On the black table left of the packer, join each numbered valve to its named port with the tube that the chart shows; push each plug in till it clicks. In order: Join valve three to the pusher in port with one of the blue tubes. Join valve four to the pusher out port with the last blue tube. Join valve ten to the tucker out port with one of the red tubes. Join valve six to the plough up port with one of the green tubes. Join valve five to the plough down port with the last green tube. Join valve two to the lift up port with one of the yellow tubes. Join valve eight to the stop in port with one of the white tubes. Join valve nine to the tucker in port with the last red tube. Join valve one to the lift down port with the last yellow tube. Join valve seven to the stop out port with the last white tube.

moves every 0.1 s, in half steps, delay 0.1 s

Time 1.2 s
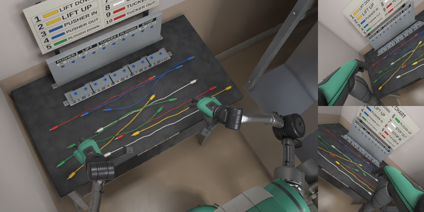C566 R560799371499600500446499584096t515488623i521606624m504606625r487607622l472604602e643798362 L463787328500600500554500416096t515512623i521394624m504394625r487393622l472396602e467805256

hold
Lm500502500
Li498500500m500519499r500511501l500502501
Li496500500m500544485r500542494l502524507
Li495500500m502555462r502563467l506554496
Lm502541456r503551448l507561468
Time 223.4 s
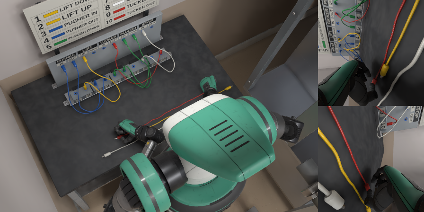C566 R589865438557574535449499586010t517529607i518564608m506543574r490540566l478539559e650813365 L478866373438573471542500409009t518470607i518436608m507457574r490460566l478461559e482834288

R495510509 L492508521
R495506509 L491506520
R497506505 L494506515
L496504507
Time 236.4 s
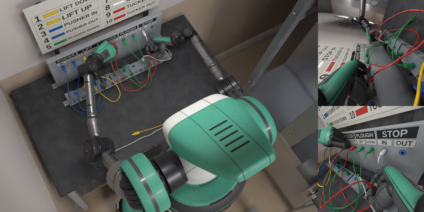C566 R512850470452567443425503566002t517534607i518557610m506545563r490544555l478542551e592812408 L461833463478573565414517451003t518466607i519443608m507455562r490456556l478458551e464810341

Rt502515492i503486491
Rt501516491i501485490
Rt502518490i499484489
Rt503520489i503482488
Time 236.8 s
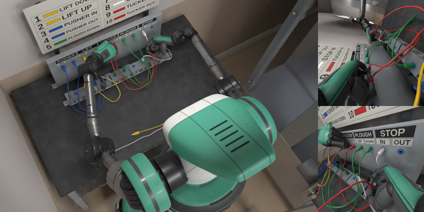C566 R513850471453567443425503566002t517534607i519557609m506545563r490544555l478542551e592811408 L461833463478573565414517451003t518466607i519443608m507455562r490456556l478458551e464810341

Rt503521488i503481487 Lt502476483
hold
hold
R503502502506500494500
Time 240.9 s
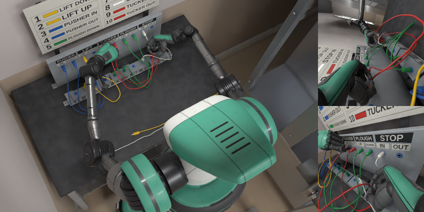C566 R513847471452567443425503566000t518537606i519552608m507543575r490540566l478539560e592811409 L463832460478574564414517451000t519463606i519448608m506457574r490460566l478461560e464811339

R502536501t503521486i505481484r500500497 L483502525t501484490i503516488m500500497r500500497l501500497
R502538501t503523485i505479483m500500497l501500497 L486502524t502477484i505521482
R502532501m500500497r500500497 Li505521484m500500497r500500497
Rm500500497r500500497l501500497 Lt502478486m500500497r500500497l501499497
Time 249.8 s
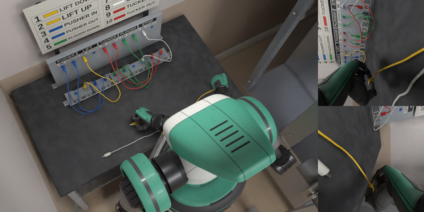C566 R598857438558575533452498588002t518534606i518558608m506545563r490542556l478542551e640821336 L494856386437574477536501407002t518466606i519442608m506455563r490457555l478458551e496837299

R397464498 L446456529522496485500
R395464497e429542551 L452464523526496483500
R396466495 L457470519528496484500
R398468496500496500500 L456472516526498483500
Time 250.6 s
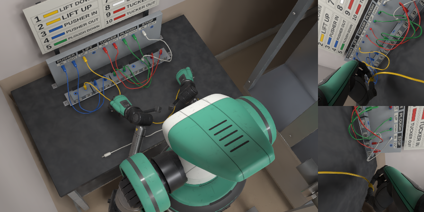C566 R556844437553575540440499580002t518534606i518558608m506545563r490542556l478542551e612835354 L474842397459591505543524413002t518466606i519442608m506455563r490457555l478458551e486835296

R454486499494462506500t501515492i503486491 L450474515524500479500
R454486499494462506500t502517491i504484490 L449474516523500476500
R452486500492462507500t502518489i504483488 L447474515523500476500
R449488500492464507500t502519488i504482487 L447476515521500475500
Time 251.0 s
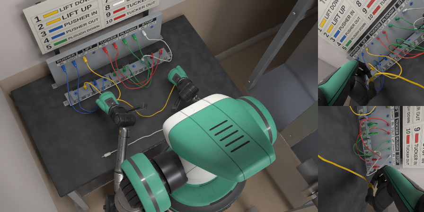C566 R545841437538578550420500560002t518534606i518558608m506545563r490543556l478542551e613835359 L463837401475594521548531418002t518466606i519442608m506455563r490457555l478458551e483834293

R449486500492464509500 L446476517520502474500
R449486500489464510500 L446476517518502473500
R446484501489464510500 L445478519516500472500
R444484500490466513500 L445480519516500472500
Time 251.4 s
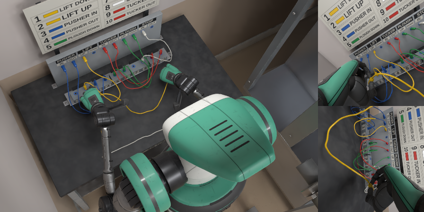C566 R533838437519583552407498537002t518535606i519558608m506545563r490543556l478542551e612834365 L453832405494594535554532422002t518466606i519442608m506455563r490457555l478458551e478833293

R442486501489466515500 L445482519514500471500
R439486501489466515500 L445484519511500469500
R437484500490466517500 L446486524511500469500
R434482501491468520500 L448488525509500468500
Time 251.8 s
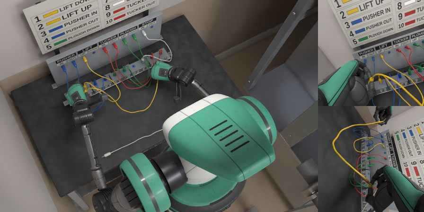C566 R517834436495588548401490509002t518535606i519558608m506545563r490543556l478542551e607833375 L440828410517588544561526425002t518466606i519442608m506455563r490457555l478458551e472831299

R431484504489470523500 L451494529508498470500
R427484502489472526500 L454504531506498469500i501509495
R426484503493474528500 L463520532506496469500i501510494
R424484504494478531500 L471534530506496469500t501490495i502511493
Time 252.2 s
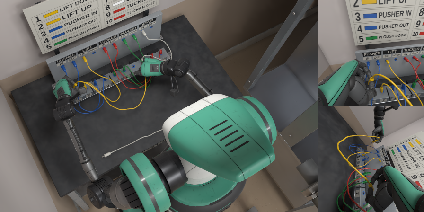C566 R501830437470587538404472489002t518535606i519558608m506545563r490543556l478542551e600831381 L431828417537579549567514427003t518466606i518442608m506455563r490457555l478458551e468828307

R422486503497480533500 L481550524505496468500t501487493i503513491
R422488503499482534500e470496512 L490560517504494470500t501485492i503515490
R423490506502484536500e478492517 L494568510502494480500t502484491i502516489
R424492507503486539500e481488524 L497566505502498489500t502483490i503516490
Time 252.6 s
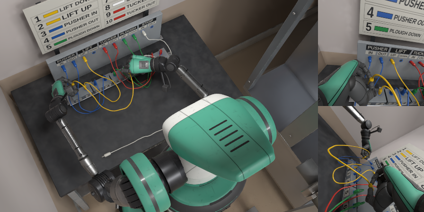C566 R485827437448579532414453478002t518535606i519558608m506545563r490543556l478542551e595830384 L429839421550569553571503429002t518466606i518442608m506455563r490457555l478458551e469828311

R425494510506488538500e483484529 L499556502t502482489i504517489
R426500515508490537500e476482530 L500542500t502480488i503519488
R426506524511492537500e456482520 L501524498i503519487
R424512535510494534500e423484501 Lt502481489i503518488
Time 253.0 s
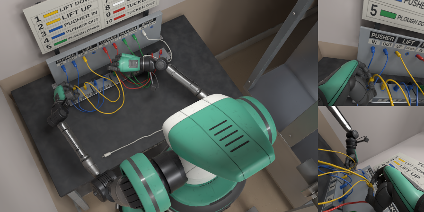C566 R468826440426561530432434468002t518535606i519558608m506545563r490543556l478542551e590827390 L429849422552567553571501429002t518466606i519442608m506455563r490457555l478458551e471829311

R429520547507496523500e404476497 L500500500t502485492i502514491m500500499
R438524552505498512500e406460510 Lt501490495i501510494l500500499
R456522548e431452522
R472516539t503520488i504481487e456456528
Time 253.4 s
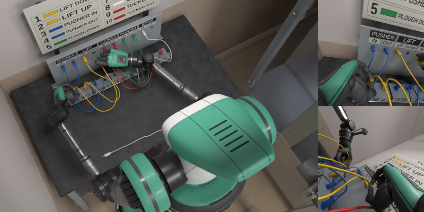C566 R453829450418548530443426463002t518535606i519558608m506545563r490543556l478542551e571821392 L428850422552567553571501429002t517466606i519442608m507455562r490457555l478458550e471829311

R489508523500502500500e478474517 Ll500500501
Rt502518489i503482488
Rt502520487i504481487
hold
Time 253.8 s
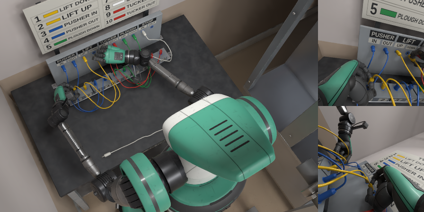C566 R451831454418548531443426463002t519534607i519557608m506545563r490543556l478542551e565815395 L429850422552567553571501429002t517466607i518442608m507455562r490457555l478458551e471829311

hold
hold
hold
hold
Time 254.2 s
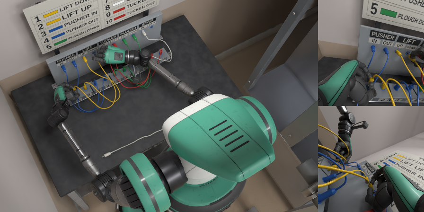C566 R451831454418548531443426463002t519534607i519557608m506545563r490543556l478542551e565815395 L429850422552567553571501429002t517466607i518442608m507455562r490457555l478458551e471829311

hold
R501498503502498501500 L500502500498500499500
R501496505 L501504498
R499496506e502490513 L500504500
R499496506e503488515 L500504500
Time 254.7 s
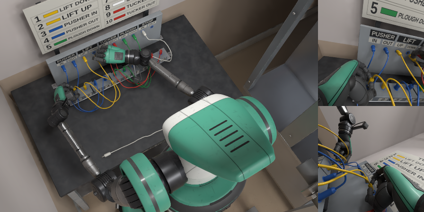C566 R451831454418547531444426463002t519534607i519557608m506545563r490543556l478542551e565814396 L429850422552567552571500429002t517466607i518442608m507455562r490457555l478458551e471829311

R498498508e497488510 L500506500
R496498507 L500508500
R496498507 L500508500
R496496507 L500506500
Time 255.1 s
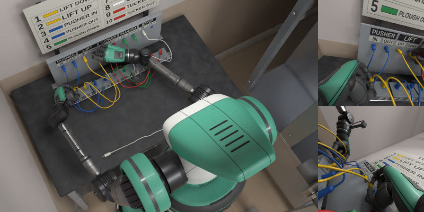C566 R450830456418547531444426463002t519534607i519557608m506545563r490543556l478542551e565812398 L429852421552567552571500429002t517466607i518443608m507455562r490457555l478458551e471829311

R496498507 L498508499
R497498510e498486515 L498510499t501489495i502511494m500500501
L498510499t502487493i503513492
Lt502485492i503515491
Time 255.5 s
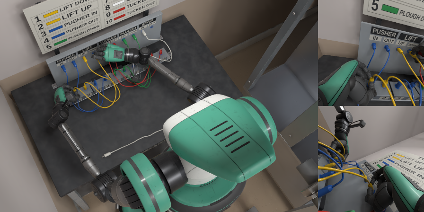C566 R450830456417547531444426463002t519534607i519557608m506545563r490543556l478542551e564811399 L429852421552567553571501429002t518466607i518443608m507455562r490457555l478458551e471829311

Lt502483490i504516489
Lt502481489i504518488
Lt502479487i504519486
Li504519487
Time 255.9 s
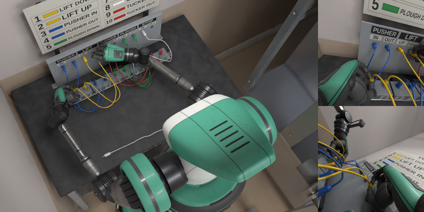C566 R450830456417547531444426463002t519534607i519557608m506545563r490543556l478542551e565811399 L428853421552567553571501429002t518466607i518443608m506455563r490457555l478458551e471829311

hold
hold
R497498505504504500500
R499498506508508502500
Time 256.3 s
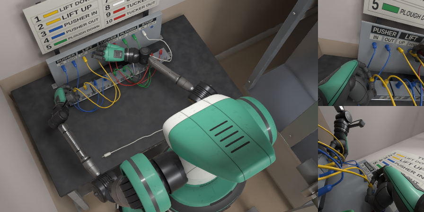C566 R450830456417547531444426463002t519534607i519557608m506545563r490543556l478542551e565811399 L428853421552567553571500429002t518466607i519442608m506455563r490457555l478458551e471829311

R498498508509510505500
R496498511509510505500
R497498510507508504500
hold
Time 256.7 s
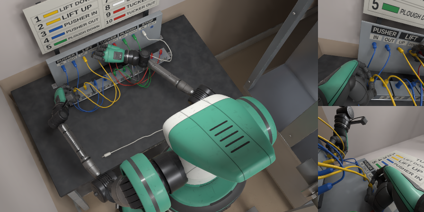C566 R450830457418542539444427462002t520534606i519557608m506545563r490543556l478542551e565814396 L428853421552567553571500429002t518466607i519442608m506455563r490457555l478458551e471829311

hold
L499506502
R498498508e502490513 L498508499
R497498510t499516491i502486491m500499502r500499502l500499501 L498510499t501485491i502514491m500501502r500501502l501500501
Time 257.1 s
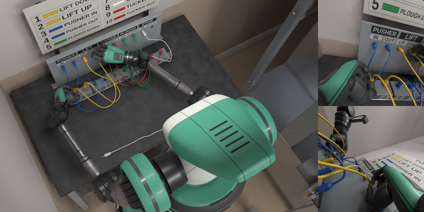C566 R450830457419541541444427462002t520534607i519557608m506545563r490543556l478542551e565814396 L428853421552567553571500429002t518466607i519442608m506455563r490457555l478458551e471829311

R498498511499498497500t498506497i500496497m500500506r500499504l501498505 Lt500494496i500504496m500502507r500502506l501502505
R499498506492490493500t497498500i499504500m500499510r500497507l500499505 L499504502t500502500i499496499m500501507r500501506l501502505
R499500502487482490500t497497500i498505500m500499509r500498507l501498507 L501500503t499503500i498495499m500500506r500502508l501502507
R500500500490486494500i498506500m500498504r500499505 L502496504t499504501i499495500m500500506
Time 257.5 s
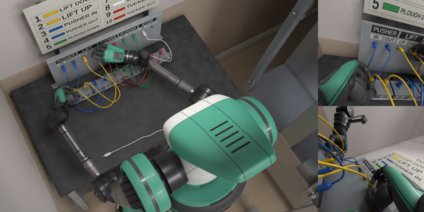C566 R450830458418545536443427462003t519533606i519559608m506544571r490541561l478540555e565811400 L428853421552567553571500429003t518466606i519440607m507456569r490458561l478460556e471829311

R500500496495494497500t497498500i499503500m500500502r500500502 L502494504l500501503
R504500489i500501500r500500502 L501486503t500501500i500500501m500500502
R507500483i500499500 L502478501
R508500482 L502476501t500499500i500501500
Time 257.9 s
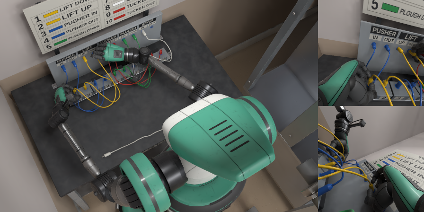C566 R450830456418547531444426463008t517531606i518563608m506543574r490540565l479539559e566811400 L429852422552567552571500429008t517469606i518437608m507457574r490460566l478461559e471829311

R509500484t499501500 L500482500
R506500490t500501500 L500488500
Rt501501500
hold
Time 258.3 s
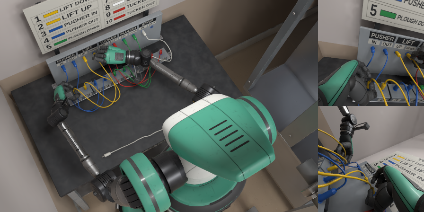C566 R452830453418548531443427462007t516531606i518563608m506543574r490540566l479539559e570814399 L429848422552567552571500429006t517468606i518438608m507456574r490460566l478461559e471829311

hold
R503498499 L498500499
Rt500502500i500497500 L497498498500498500500t500498500i500503500
Rt501504500i501495500 L497498501t500496500i500505500
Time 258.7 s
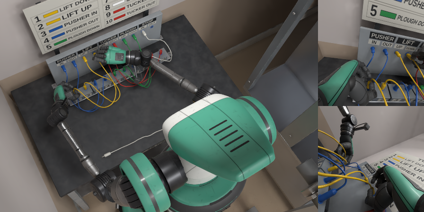C566 R452830453418548531443427462006t517532606i518562608m506543574r490540566l479539559e570814399 L428848421552567553571500430006t517468606i518438608m507456574r490460566l478461559e471829311

R500498500 L499500502i501505500
Rt500503500i500495500 Lt500497500i501505500
R497498501t500502500i500495500 L500502500t500498500i501505500
R496498502t500502500i501495500 L500504500t500498500i500505500
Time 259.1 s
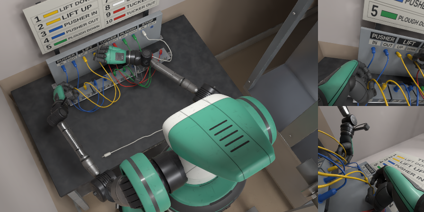C566 R452830453418548531443427462000t518536606i519556608m506543574r490540566l479539559e570814399 L428848422552567553571500430000t518464607i519445608m507456574r490460566l478461559e471829311

R496500507t500502500i501495500 L500508500t500498500i500505500
R497500510t500502500i501495499 L500510500t500497500i501505499
R495500513t499503500i500495499 L500516500t500497500i501505499
R492500518i500499499 L500522500t500497498i501504498
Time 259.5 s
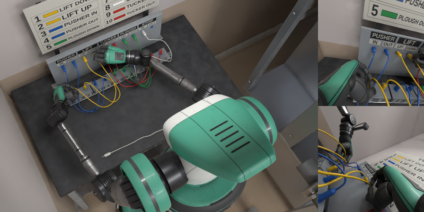C566 R451830454417548530444427462000t519537606i519552608m506543574r490540566l479539559e569813399 L428849421552567553571501430000t518463607i519448608m507456574r490460566l478461559e471829311

R489500523t499503498i501496497 L500530500t500487493i502512492m500500498r500500498l501499498
R488500525t501512493i503488492m500500497r500500497l500501498 L501534503t502479486i504519485m500500497r500500497
R488502521t501520487i504480485l501500497 L500534504t502477484i504521483m500500497l501499497
Rt502522486i505479484m500500497r500500497l501500497 L499528502t502478485m500500497r500500497
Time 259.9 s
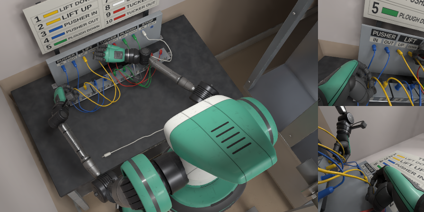C566 R450830455417547530444426462000t519538605i519552606m506544573r490540565l479539558e565811400 L428851421551567554572502430000t519461605i520449607m507456571r490460564l479460558e471829311

Rm500500497r500500497l501501497 L499528502i505520484m500500497r500500497l500500498
Rm500500497r500500497l501500497 L499528502m500500497l500500498
Ri505480485m500500497r500500497l500500498 Lm500500497r500500497l500500498
Rm500500497r500500497l500500498 Lm500500497l500499498
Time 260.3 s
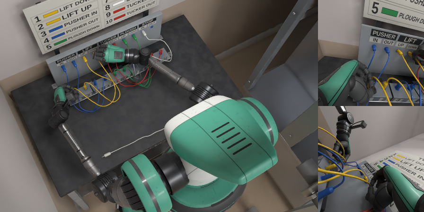C566 R450830455417547530444426462000t519538604i520551606m506544569r490540561l479539554e565810400 L428851421551567554572502430000t519461605i520450606m507456568r490460561l479460555e471829312

Rm500500497l500501498 Lm500500497r500499497l500499498
R491500520m500500497r500501497 Lm500500497l500499498
Rm500500497l500501499e484490500 Ll500499498
L499526502i505520485r500499499
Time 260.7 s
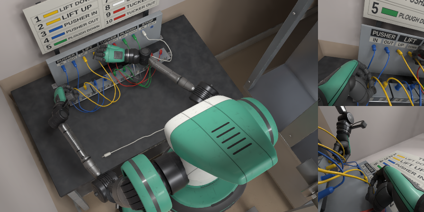C566 R450830455417547530444427462000t519538604i519551606m507544565r490540558l479540552e565810400 L428851421551567554572502430000t519461605i520450606m507456564r490459557l478459552e471829312

R497500512t501516491i503486490m500500501r500500501l500500501 L499516502t501484490i503514490m500500501r500500501l500500501
R501500503t499504499i500500498m500500502r500498503 L499502502t499496498i500500498m500500504r500501504l500500503
R503500499498500499500t498494502i498512501m500500506r500500505l500499504 L497498501t498507501i498488501m499500509r500501508l501503505
R505496499t498491503i498513501r500500505 L497494498t498510502i498486501l501502506
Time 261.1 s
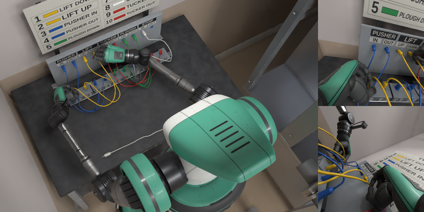C566 R451830455418548531443427463000t519538605i519554606m507544567r490539560l478540554e567813398 L428851422552567553571500430000t519462605i519446607m507456568r490460561l478459555e471829311

R517486491t498489503i498513501r500500504 L496482491t498511502i498487501
R531478483t498491501i499505500m500500502r500500502l500500502 L499464486i499495501m500500502r500500502l500500502
R544460472500502500500i500501500m500500504r500500502 L508446475t500501500i500499500m500500502l500500501
R551442467499504497500t500500499i500498500r500500502l500500502 L518436462i500501500
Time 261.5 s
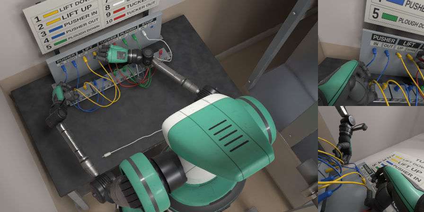C566 R456825452418548531443427463013t517527607i517566607m507544571r490540564l478540557e577818398 L428844418552567553572500430012t517472607i517435608m506456573r490460566l479461559e470829309

R550446469499510495500t501503499 L523444456l500500501
R546460476498514492500l500500502e583492525 L526460455t500499500i500501500
R544470480496516491500l501499502e580476533 L526470455
R543478481496516491500e571474530 L527478458501502503500
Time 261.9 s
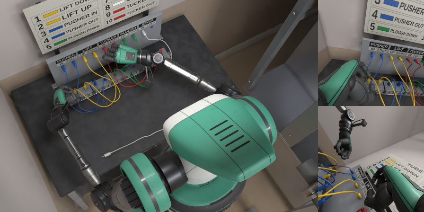C566 R466817446423553537436429469010t517529606i518564608m507544574r490540566l478539559e591818402 L433835410551568553572500430010t517471607i517435608m506456574r490460566l479461560e472831302

R541486482495514493500e552492507 L528490461498504508500
R538494483495514493500e530524473 L527498462496504511500
R539494485496516491500e514542452 L525500461497504512500
R552500486495522488500 L530508457494506518500
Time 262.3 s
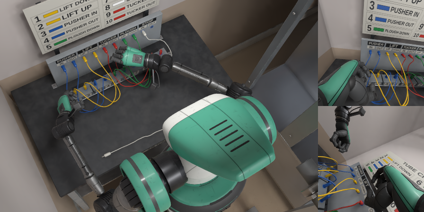C566 R476814442432559544429433479009t518530606i518564608m507544574r490540566l479539560e604820400 L439833400547572551570505429010t517471607i517435608m506456574r490460566l479461560e476832292

R568504486496528484500 L535516448490506524500
R580510486497532482500 L537522448487506530500
R583512488495534481500 L534524453485504530500
R582516490495534481500 L530524460483504529500
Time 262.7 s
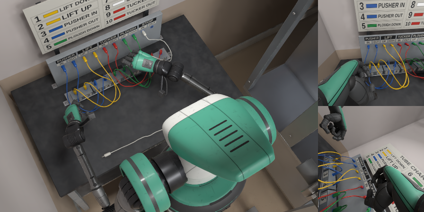C566 R491816440448566554420441496009t518530606i518564608m507544574r490540566l479539560e607828388 L445837390534583544566512426010t517471607i517435608m506456574r490460566l479461560e480832282

R579518491495532481500 L526526464483504529500
R579522491495532481500 L525526466481502528500
R579522491495532481500 L524522467479502527500
R579524488493532480500e511512442 L523520472479502527500
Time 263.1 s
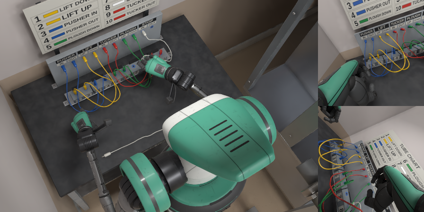C566 R509820438471574561414452518009t518530606i518564608m507544574r490540566l479539560e612833374 L450843382516594531562515423010t517471607i517435608m506456574r490460566l479461560e484831273

R578526490493532480500e508508442 L521520473479502527500
R578528490493532480500 L518520473478502526500
R577528487495532481500 L519520476479502525500
R575530486495532481500 L519518476479502525500
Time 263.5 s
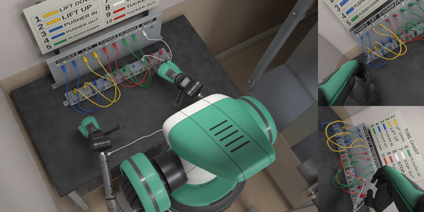C566 R530826435498579561417465543009t518530606i518564608m507544574r490540566l479539560e616834359 L454848375494599514557515419010t517471607i517435608m506456574r490460566l479461560e486829268

R575532486493530480500 L519516476478502526500
R574534485493530480500 L518516478476502525500
R574534485494532478500 L517514480476502525500
R571536481494532478500 L515514479476502525500
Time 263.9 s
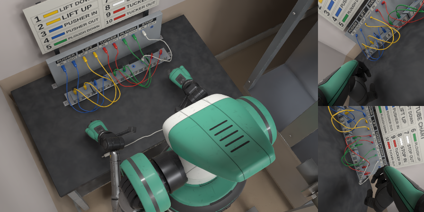C566 R545832433520581556424477561009t518530606i518564608m507544574r490540566l479539560e618834351 L457851370477597500554512417010t517471607i517435608m506456574r490460566l479461560e487829267

R569540478493532480500 L515514479477502524500
R566542474493530480500 L515514479477502524500
R564544470493530480500 L517512480476502525500
R562550465495530481500 L517512480476504525500
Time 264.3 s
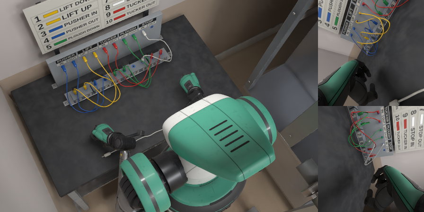C566 R563842427545578543440491580009t518530606i518564608m507544574r490540566l479539560e621831340 L460854364457589482550507414010t517471607i517435608m506456574r490460566l479461560e487829268

R562558457494528483500 L516514477477504524500
R557562454494520487500 L520518470478502522500
R548562454498512492500 L524526463481502521500
R535558460 L523530465487502514500
